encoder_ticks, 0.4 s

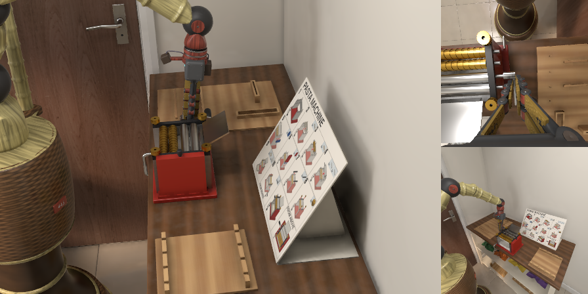R joints -26 13 30 83 -1 62 -1, 533 246 124, -12 -7 -99, -47 89 -1, 5. Torso joints 147. Base. Camera 1322 -1214 1026, -37 77 -52, 91 41 -5
1748,2195,2393,2989,2038,2750,2039,5,147,0,0,2048

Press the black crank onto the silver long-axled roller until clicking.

1745,2348,2335,2862,2031,2965,2045,0,147,0,0,2048
